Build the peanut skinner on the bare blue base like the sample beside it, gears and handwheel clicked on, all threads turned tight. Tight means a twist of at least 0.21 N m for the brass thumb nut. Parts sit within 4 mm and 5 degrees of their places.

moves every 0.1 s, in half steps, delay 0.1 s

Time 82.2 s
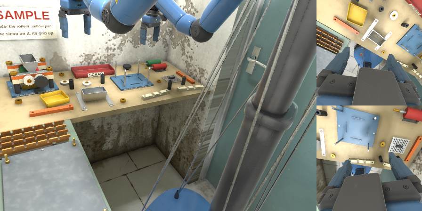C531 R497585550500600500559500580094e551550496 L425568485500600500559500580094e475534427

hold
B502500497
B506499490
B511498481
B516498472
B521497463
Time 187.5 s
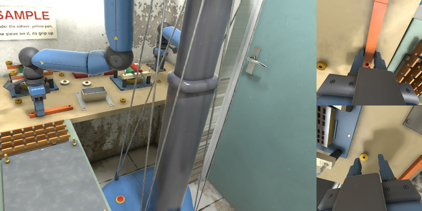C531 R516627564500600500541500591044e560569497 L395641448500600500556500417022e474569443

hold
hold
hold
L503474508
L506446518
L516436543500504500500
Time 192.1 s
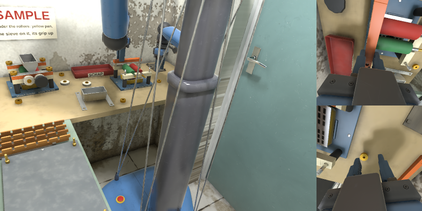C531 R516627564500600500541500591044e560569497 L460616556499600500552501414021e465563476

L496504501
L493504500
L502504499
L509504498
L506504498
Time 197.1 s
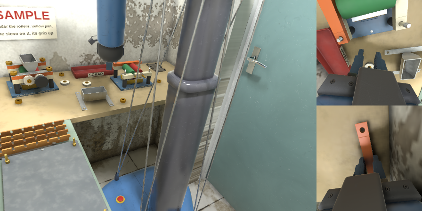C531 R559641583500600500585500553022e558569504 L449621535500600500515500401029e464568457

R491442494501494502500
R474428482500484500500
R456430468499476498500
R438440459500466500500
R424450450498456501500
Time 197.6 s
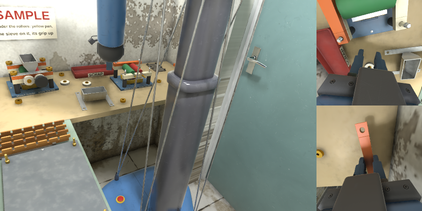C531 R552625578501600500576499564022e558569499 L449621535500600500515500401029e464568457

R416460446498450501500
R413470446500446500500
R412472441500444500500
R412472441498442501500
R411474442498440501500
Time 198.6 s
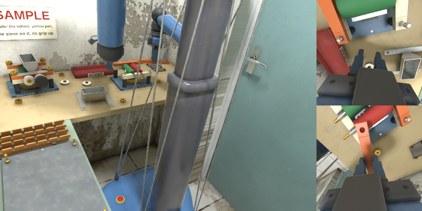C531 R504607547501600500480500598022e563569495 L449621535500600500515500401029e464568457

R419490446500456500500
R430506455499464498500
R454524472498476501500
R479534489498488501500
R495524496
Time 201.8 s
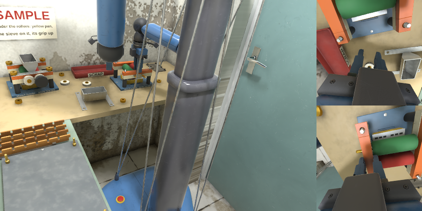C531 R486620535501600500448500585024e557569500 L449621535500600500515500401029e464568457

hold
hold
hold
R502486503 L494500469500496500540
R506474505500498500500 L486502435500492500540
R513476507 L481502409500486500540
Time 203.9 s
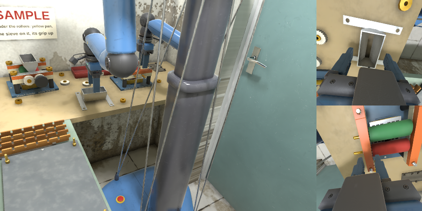C531 R493615539500600500447500585030e560569498 L439629491500600500546500411078e479566422

L500528500
L500516500
hold
hold
L500500500501500502460
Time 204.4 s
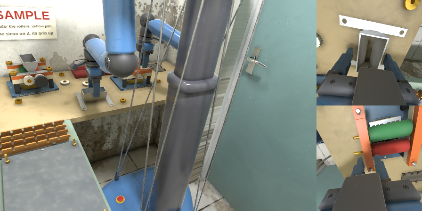C531 R493615540500600500447500585030e560569498 L439634491500600500546500411078e478566422

L500500500501500502460
L502500499500500500460
hold
L500500500500500500460
L500498500500500500460
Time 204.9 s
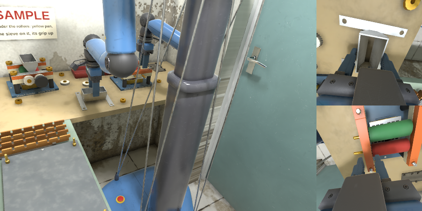C531 R493615540500600500447500585030e560569498 L439635491500600500546500411058e479566422

L500498500500500500490
L500500500500500500490
L500500500500500500490
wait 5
R509486506500504500500 L500486500500488500500
R522476516500510500517 L500474500500474500500
R542482528500520500500 L502472503500454500500
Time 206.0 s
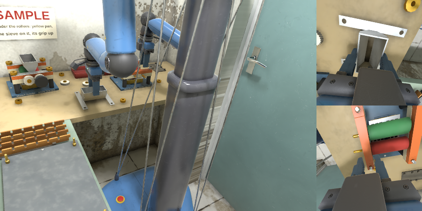C531 R494613541499600500449500586030e560569498 L439633491500600500552500415057e479566422

R559494541502526499500 L506476508500434500500
R562504545502528499500 L507480512500426500500
R557512542500528500500 L510486513500424500500
R550522535499524498500 L511490514500422500500
R542530531500520497500 L509492516502422499500
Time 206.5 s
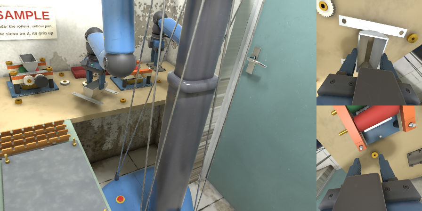C531 R509613551499600500472500596047e563569495 L441628494499600500593501464057e477566422

R534540524502516499500 L509494516502422499500
R527552519500514500500 L509496516500422500500
R521564514500510500500 L511498514500422500500
R514568509502506499500 L511498514500422500500
R508562504 L512500516502422499500
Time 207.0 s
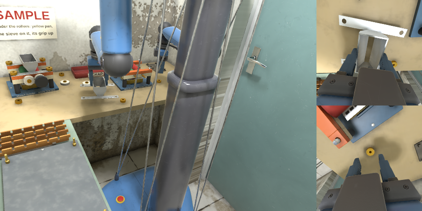C531 R517628557500600499485501599047e563569493 L444627498499600500593500538057e475567423

R503550500 L512500519502424499500
R500528500 L512500519499438498500
L511500514499454498500
L506500508500476500500
hold
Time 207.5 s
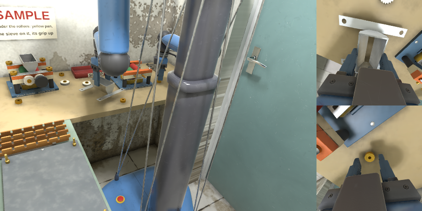C531 R517636558501600500485500599047e563569493 L447627502500600500557500582057e472568426

hold
hold
R500512500500502500500 L502500499500498500500
R501526502
R500528503 L500498500
R500524500
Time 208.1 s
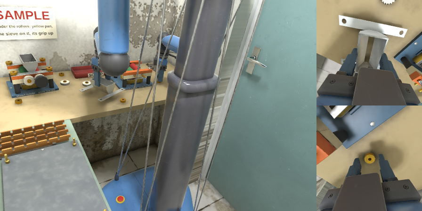C531 R518639558501600500486500599047e563569493 L447627502500600500556500583057e472568426

R500514500
R500504500
hold
R502498499501500502460
R500498500501500502460
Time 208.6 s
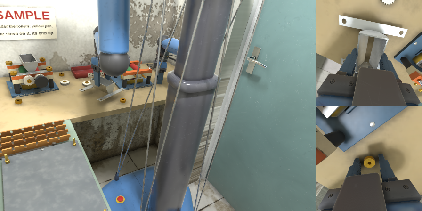C531 R518643558501600500486500599047e562569494 L447627502500600500556500583057e472568426

R500500500500500500460
R500500500499500498460
R500500500500500500471
hold
hold
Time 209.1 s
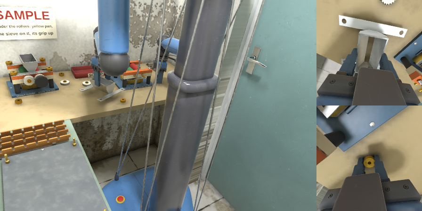C531 R518643558500600500486500599027e563569493 L447627502500600500556500583057e472568426

hold
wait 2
R500484500500498500500 L502472503500502500500
R496470505500496500500 L506442508500504500500
R492464519500492500500 L513428520500508500500
R487462533500488500500 L522428531500512500500
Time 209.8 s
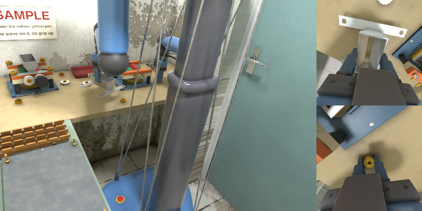C531 R517639558500600501485499599027e563569493 L448621503500600500557500582057e471568427

R479458549500484500500 L532436546500518500500
R477458558499480498500 L539448558500522500500
R480466550499484498500 L546458570504522499500
R485476537500490500500 L551466580507522500500
R492486519 L555472581507522500500
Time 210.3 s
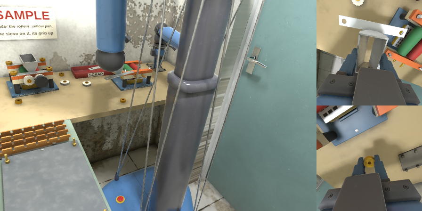C531 R512629571500600500470500595027e556569504 L457605517500600501570499571057e467569440

L558474582507520500500
L558478582506518501500
L556482580503516500500
L548496569496514498500
L537510555492510499500
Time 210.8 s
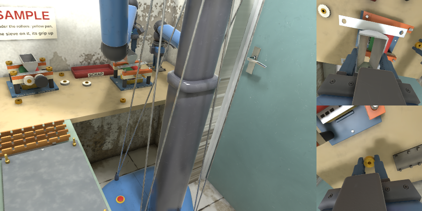C531 R511627573500600500468500595027e554569506 L473599540499600506582497557057e468567462

L523526533493506500500
L510532513496502501500
L503520500
L500506497
hold
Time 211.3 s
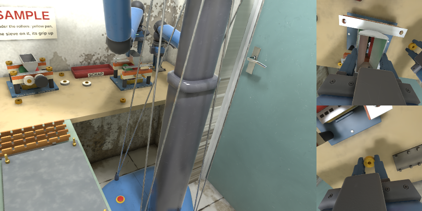C531 R511627573500600500468500595027e554569506 L478604549500600500585500552057e470565471

hold
hold
hold
L500500500
L500504500
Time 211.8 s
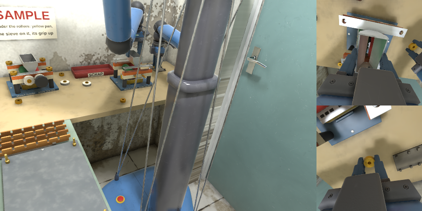C531 R511627573500600500468500595027e554569506 L478605548500600500585500552057e470565471

L500506500
L500508500
L500508500
L499508498
L499508498
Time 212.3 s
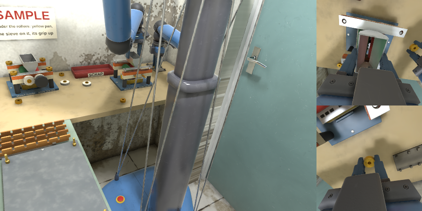C531 R511627573500600500468500595027e554569506 L478607549500600500585500552057e470565471

L502508499
L502508499
L500508500
L500504500
hold
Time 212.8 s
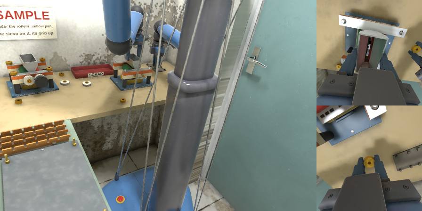C531 R511627573500600500468500595027e554569506 L478610548500600500585500553057e469565470

hold
L500500500500502500511
hold
hold
hold
hold
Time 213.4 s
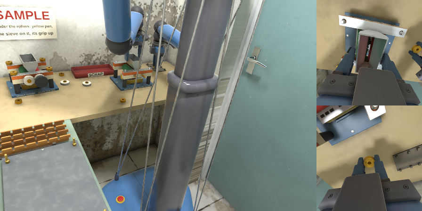C531 R511627573500600500468500595027e554569506 L478610549500600500586500552068e470565470

hold
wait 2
L498474497500498500500
L491446492502496499500
L474440482509492498500
L454448470514486499478
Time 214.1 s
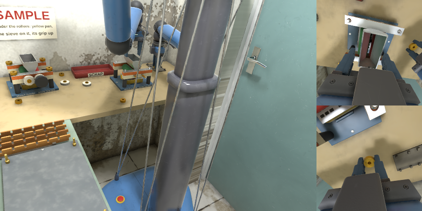C531 R511627573500600500468500595027e554569506 L477602547500600502584499554068e469565470

L433464455513478500500
L419482444510474500500
L415498439504470499500
L417504440500468500500
L417508440498466501500
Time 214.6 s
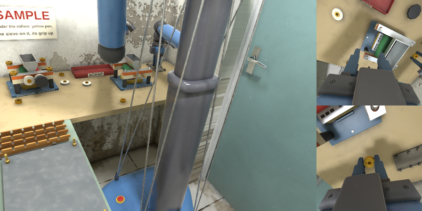C531 R511627573500600500468500595027e554569506 L457596533499599511569492572046e465569455

L415508439498464501500
L414508437497462500500
L413508438497460500500
L413510438497458500500
L414510437497458500500
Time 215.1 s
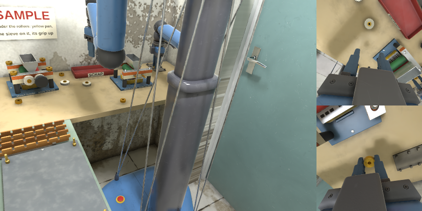C531 R511627573500600500468500595027e554569506 L433598516497600509540493592046e466569444

L415508439497458500500
L415508439496456501500
L414508437494456499500
L413508438496458498500
L414508440499458498500
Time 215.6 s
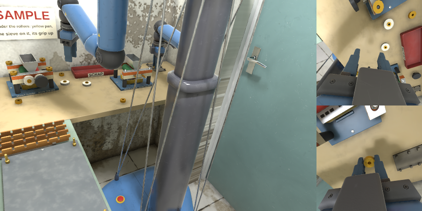C531 R511627573500600500468500595027e554569506 L410600499496600505500495600046e466569443

L415510439497460500500
L414508437496462498500
L414508437498462497500
L415510439496464495500
L415514439496468495500
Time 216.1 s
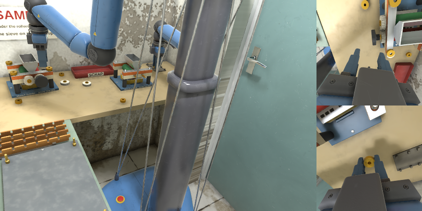C531 R511627573500600500468500595027e554569506 L387602482498600502463497593046e458569447

L418526442498470497500
L424544447497474500500
L439564456498480501500
L456582468498484501500
L474594482498490501500
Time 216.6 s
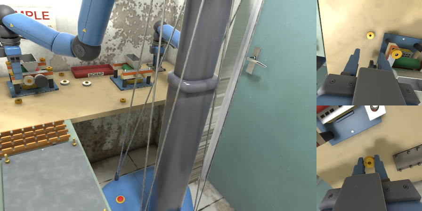C531 R511627573500600500468500595027e554569506 L367615467501600500441500581046e445567449

L487596493501494502500
L496582498
L500562500
L500534500498500501500
hold
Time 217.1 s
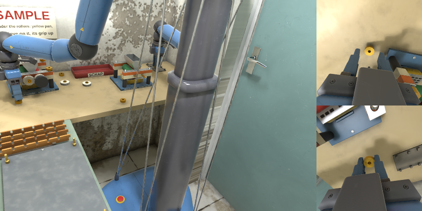C531 R511627573500600500468500595027e554569506 L365636465500600500438500578046e442566448

hold
hold
L501512502
L500524503
L498528501
L500526500
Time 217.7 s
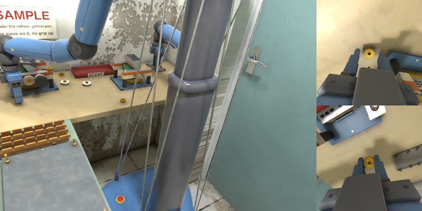C531 R511627573500600500468500595027e554569506 L364640466500600500438500578046e441566449

L502514499
hold
hold
L502500499500500500460
L500500500500500500460
L500500500500500500460
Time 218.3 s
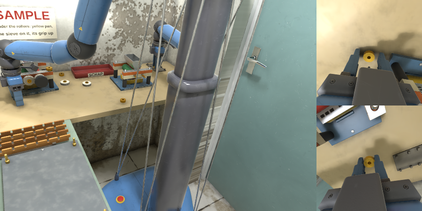C531 R511627573500600500468500595027e554569506 L365643466500600500438500578046e441565449

hold
L500500500500500500464
hold
hold
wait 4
R492480499500498500500 L508476497500494500500
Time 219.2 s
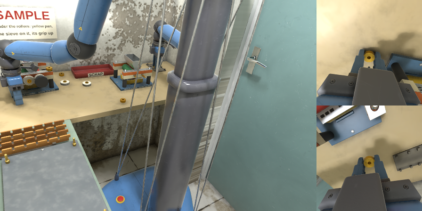C531 R511627573500600500468500595027e554569506 L365643466500600500438500578026e440565449

R480462497500494500500 L517454492500486500500
R465456497500490500500 L541454481500474500500
R452458496498486501500 L567464472500462500500
R435454494498482501500 L585474463500448500500
R425454494500480500500 L592484462502438499500
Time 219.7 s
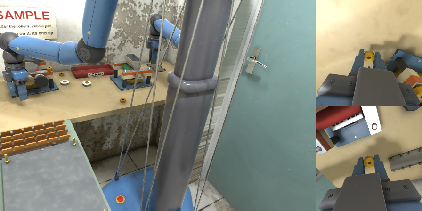C531 R503618572500600500462500592027e551569509 L373634462500600500424500565026e452568446

R428464495500482500500 L589490475502442499500
R438476495500486500500 L578492490499450498500
R460496498500492500500 L567492512499462498500
R482516499 L554492534500474500500
R494516499 L542492561500480500500
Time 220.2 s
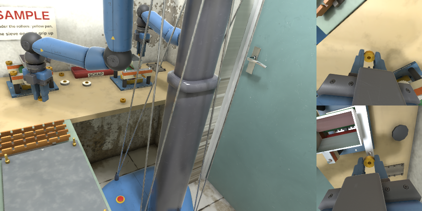C531 R486611571501600500449500586027e542566516 L396630458500600500402500521026e474569442

L529492584502482499500
L518492599502484499500
L509492604502488499500
L505492589502494499500
L504494568
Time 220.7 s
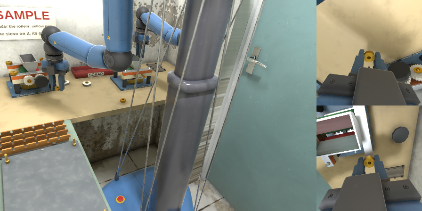C531 R486613571500600500449500586027e542566516 L403628481500600500400500505026e472569440

L502496536
hold
hold
hold
hold
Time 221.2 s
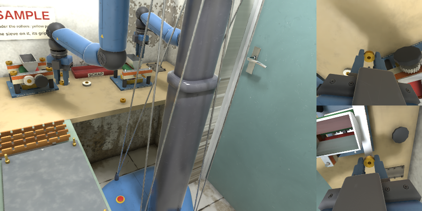C531 R486613571500600500449500586027e542566516 L404627490500600500400500504026e468569442

R500504500
R500508500498498501500
R500510500 L500500500
R500510500
R502508499
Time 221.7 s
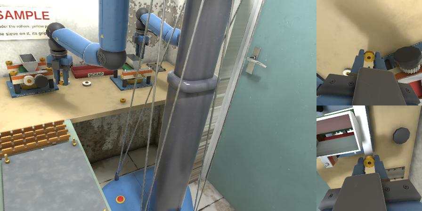C531 R486615571500600499448500585027e542566516 L404627490500600500400500504026e468569442

R502508499
hold
hold
L525492513500510500500
L553484527500520500500
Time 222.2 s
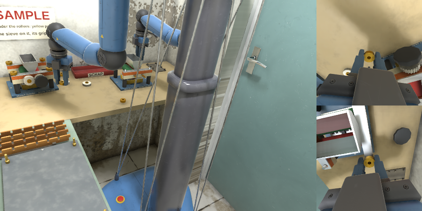C531 R486616571500600500448500585027e542567515 L404627490500600500400500504026e468569442

L575478538500528500500
L587474544500536500500
L591474546500540500500
L592474548500542497500
L592474548500542497500
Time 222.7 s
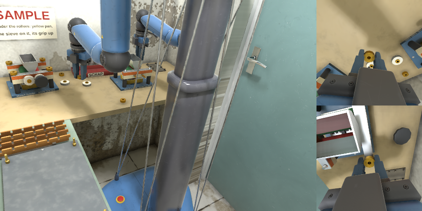C531 R486616571500600500448500585027e542567515 L424621501499600500405499533026e471569436

L592474548502542499500
L590474549502540499500
L590474549499540498500
L592472548499540498500
L590474549502538499500
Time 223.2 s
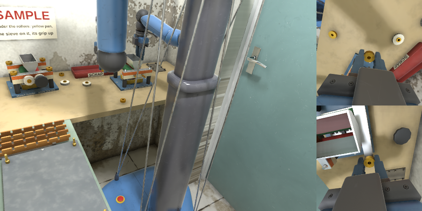C531 R486616571500600500448500585027e542567515 L452614516499600500428500570026e467569439

L584478544502532499500
L575486538500526497500
L548504526500518497500
L523520513
L508516504500502500500
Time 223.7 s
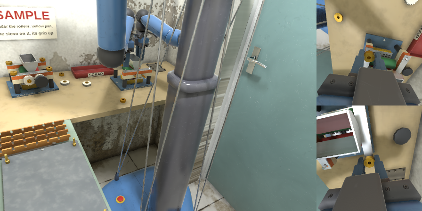C531 R486616571500600500448500585027e542567515 L470611525500600500447500585026e467569447

L501504502
hold
hold
L500500500
L500504500
L500508500
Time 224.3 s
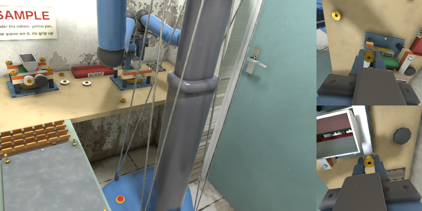C531 R486616571500600500448500585027e542567515 L471613526500600500448500585026e467569447

L500510500
L500510500
L499508498
L499508498
L500506500
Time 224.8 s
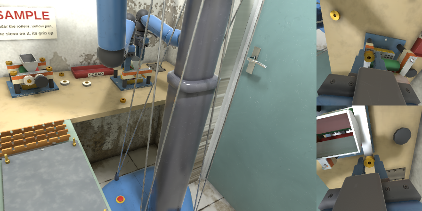C531 R486616571500600500448500585027e542567515 L471616526500600500448500585026e467569447

hold
L500500500
hold
R500500500500508500500 L500500500500508500500
R500500500500540500500 L500500500500548500500
